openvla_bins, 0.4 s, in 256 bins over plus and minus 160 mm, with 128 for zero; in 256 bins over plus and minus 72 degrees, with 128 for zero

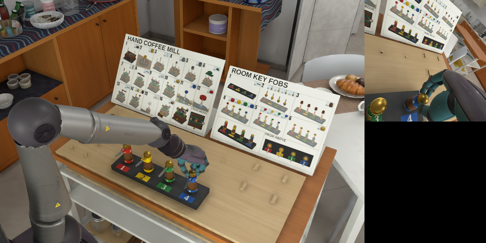R 29 161 1155, 0 79 61, 92 -24 31, 18, tips 15 34 124, 23 66 125, 6 67 125, -10 44 56, -22 42 51. Base. Camera 1783, -1 -79 -61

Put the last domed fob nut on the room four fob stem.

128 128 128 128 175 165 9 128 128 128 128 128 128 128 128 128 128 128 128 128 128 128 128 128 128
